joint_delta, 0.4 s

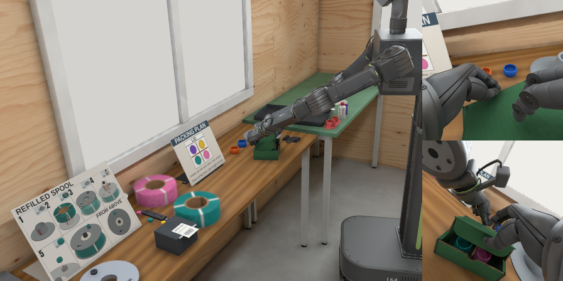R joints 38 23 -70 93 -10 -50 84, 560 5 103, 34 29 -89, 93 3 36, 25, tips 12 21 104, 20 59 106, 5 59 105, -8 34 55, -18 33 50. L joints 66 17 -104 55 53 -14 80, 643 24 60, 1 -52 -85, -100 -1 -1, 0, tips 14 -41 102, 21 -44 106, 6 -44 106, -8 -34 51, -18 -34 47. Torso joints 729. Base. Camera 306 1891 871, 27 -88 -38, -96 -26 -7

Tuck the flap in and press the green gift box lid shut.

R515505497471590540479485t500508499m500501501r500499500l500500500 L494494503491495495504500t500499499i498507497m500506498r500500500l500500500 B500500500
